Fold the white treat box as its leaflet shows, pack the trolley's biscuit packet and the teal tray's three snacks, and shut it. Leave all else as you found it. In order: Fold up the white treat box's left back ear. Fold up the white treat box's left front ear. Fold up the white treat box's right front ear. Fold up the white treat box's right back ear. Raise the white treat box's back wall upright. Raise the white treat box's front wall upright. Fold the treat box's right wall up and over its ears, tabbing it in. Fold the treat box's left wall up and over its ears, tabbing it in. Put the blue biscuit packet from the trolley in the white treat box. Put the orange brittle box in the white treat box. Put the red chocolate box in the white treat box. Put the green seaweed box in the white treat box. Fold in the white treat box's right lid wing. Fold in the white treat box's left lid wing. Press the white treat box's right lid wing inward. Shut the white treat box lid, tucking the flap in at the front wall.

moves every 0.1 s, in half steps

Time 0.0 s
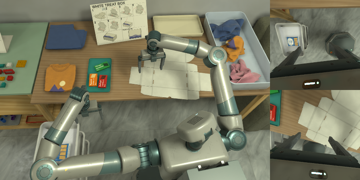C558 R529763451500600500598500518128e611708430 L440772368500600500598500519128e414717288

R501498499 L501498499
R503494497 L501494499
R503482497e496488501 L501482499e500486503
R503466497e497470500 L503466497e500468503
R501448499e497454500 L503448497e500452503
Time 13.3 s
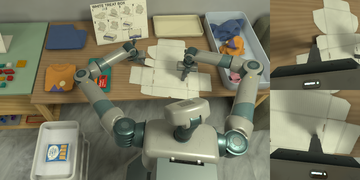C558 R590803460501600500599499489000e659717415 L521799495541586530591460490000e432743418

L530478496482504470500
L541472493476510487500
L551468492472514505500
L555466493472516520500
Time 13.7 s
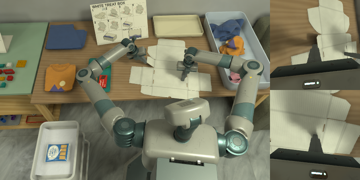C558 R590803460501600500599499489000e659717415 L527795494548586517588453491000e435744420

L559466492473514529500
L567472491476512535500e628438573
L579484489478510541500
L591500490483508542500
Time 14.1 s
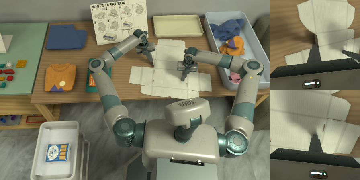C558 R590803460501600500599499489000e659717415 L537791493532595502594468490000e452735430

L593526490488506539500
L589548491495502532500
L568558492500500523500
L547554491500500514500
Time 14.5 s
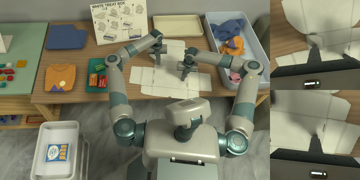C558 R590803460500600500599500489000e659717415 L550798492516599499598484490000e473733437

R501518499500498500500 L524538476
L506518455
L485504425501500501500e445502490
L464498401500498503500
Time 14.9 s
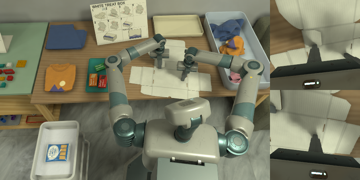C558 R590803460500600500599500489000e659717415 L551801484514599499599486490000e474735437

L439496389500496506500
L420494388499496507500
L408492389500496508500
L402492389498496510500
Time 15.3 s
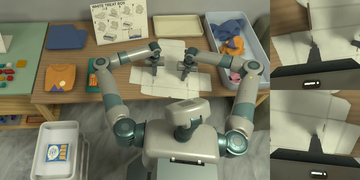C558 R590803460500600500599500489000e659717414 L539800467510599501599490492000e457734432

L399492389498496510500e399488457
L399494392497494511500e406488455
L399494394497494511500e409484452
L399496400497494511500
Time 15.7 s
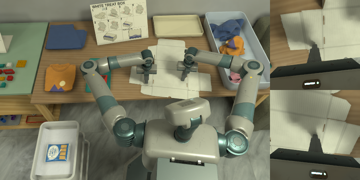C558 R590803460500600500599500489000e659717415 L523799450505600501600496495000e441732425

L409500424498496510500
L423506453
L449508477497498506500
hold
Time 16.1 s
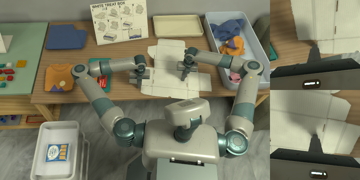C558 R590803460500600500599500489000e659717415 L512800442501600501600499496000e430732418

L490502496
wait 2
L500498500
L500500500
L501506501
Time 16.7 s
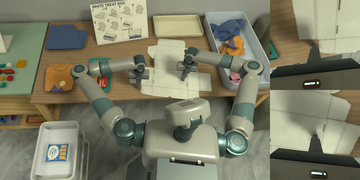C558 R590803460500600500599500489000e659717415 L511800442500600500600500497000e430732418

L503514503501502501500
L504520504
L506520506
L508514503
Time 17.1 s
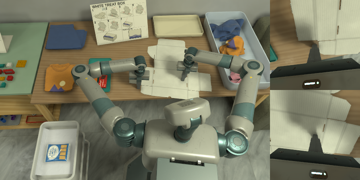C558 R590803460500600500599500489000e659717415 L511803443500600500600500496000e430733418

L513508502
L514502500
L516502499
hold
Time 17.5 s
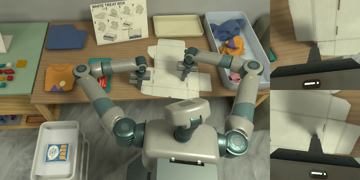C558 R590803460500600500599500489000e659717415 L513804443499600500600501496000e432734419

hold
L507500499494500500500
L507498499486500500500
L507494499473500501500
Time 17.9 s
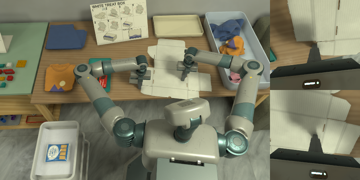C558 R590803460501600500599499489000e659717415 L513803443499600496600501496000e433734420

L507490499465502498500
L507486499459502495500
L507484499461502488500
L508486500463504480500
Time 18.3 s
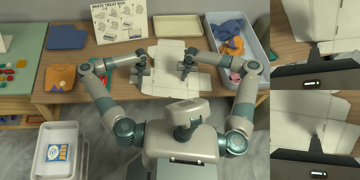C558 R590803460501600500599499489000e659717415 L513802443500597475600498495000e437734422

L510486499471506470500
L511486500479506462500
L511486500489506457500
L513486502495506455500e455520466
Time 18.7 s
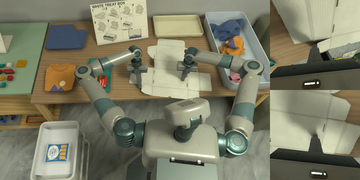C558 R590803460501600500599499490000e659717415 L514800442517591464597478492000e434738420

L514484500499506453500
L517484500500504452500
L521482499502502453500
L530478499510496465500
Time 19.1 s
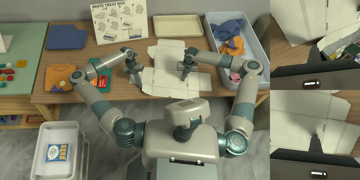C558 R590803460501600500599499490000e659717415 L516798442538585463589455490000e426741414

L540472498520490480500
L550468496530486499500
L554466495532486513500
L558468493534486523500
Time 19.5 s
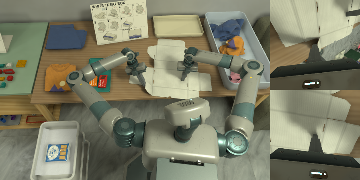C558 R590803460501600500599499490000e659717415 L523793442541589478589456489000e423740412

L565474492531488529500
L579486489529490533500
L591500490525492534500
L595526488520496531500e629478580
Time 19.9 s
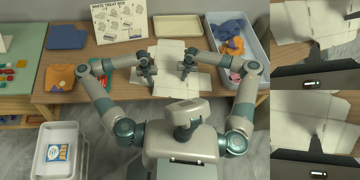C558 R590803460501600500599499490000e659717415 L535791441525597494596474489000e434734421

L589546491512498527500
L569558491507500521500
L548554498
L530536513501500507500
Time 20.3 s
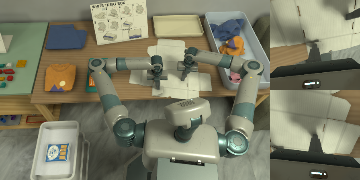C558 R590803460500600500599500490000e659717415 L546800439514599499598486488000e451734430

L517518534
L514504557500500500500
L516498574500500497500
L533494577499500493500
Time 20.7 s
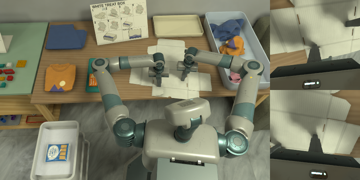C558 R590803460500600500599500490000e659717415 L548801448514599498598486488000e456735432

R500514497 L552492575500500489500
R500502497 L566492570500500486500
R506486494 L570492566502500484500
R529478475e533486482 L563500556500500486500
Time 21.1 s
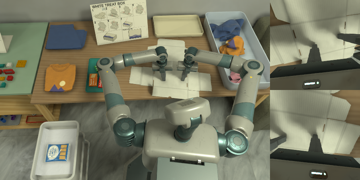C558 R591802460500600499599499490000e659717414 L558800459521598497597479489000e462736434

R556474454e561478465 L552510544500498489500
R580476433501502501500e587482448 L534522526500498492500
R591486422e597490439 L520528511
R597494419e598494432 L507526504
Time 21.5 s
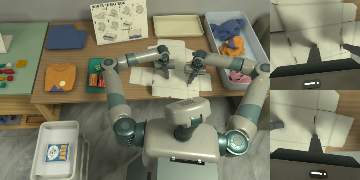C558 R603799451500600501599500489000e671713407 L563802464525597497596475489000e467739435

R597496416499502499500
R588502413499506499500 L501516501501500499500
R579506409497510500500
R560508419497512500500
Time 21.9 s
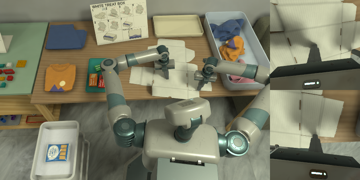C558 R616799437500600501599500486000e686713396 L563803464525597497596474489000e467739435

R542508434497510500500
R523506458
R510502479499504499500
R503500492
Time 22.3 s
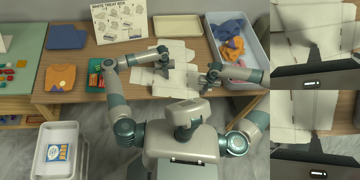C558 R620800430500600500598500482000e692714389 L563803464525597497596474489000e467740435

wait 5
R499500501
hold
hold
R500500500
hold
hold
R500508500
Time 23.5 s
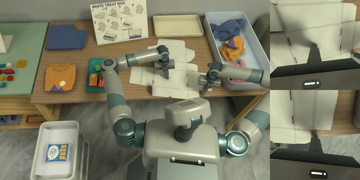C558 R620800430500600500598500482000e692714390 L563803464525597497596474489000e467739435

R499514501
R497520503
R497520503501500501500
R494516503
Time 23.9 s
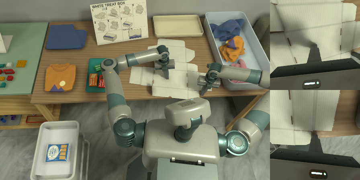C558 R620803431500600500598500482000e691716390 L563803464525597497596474489000e467739435

R490508501
R487506501
R483506503
hold
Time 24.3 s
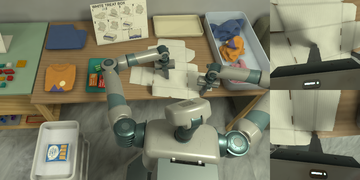C558 R619803431500600500598500482000e691716391 L564803464525597497596475489000e468739435

R487506501499500501500
R490504501493500501500
R492500500486500503500e484498515
R492498500474498505500
